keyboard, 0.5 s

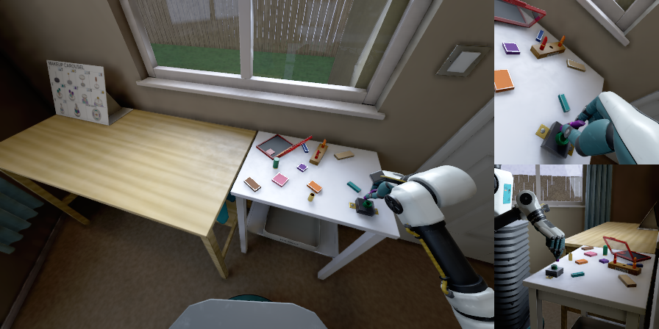R 409 489 317, 0 100 0, 30 0 95, 0, tips 31 44 121, 16 57 124, 7 45 63, -10 43 56, -22 42 51. Base. Camera 565, -1 73 69, 100 1 0

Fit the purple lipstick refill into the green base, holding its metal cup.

> f1 s1 thumb 2 -12 7 index -4 16 10 middle 0 1 -1 ring 0 1 -1
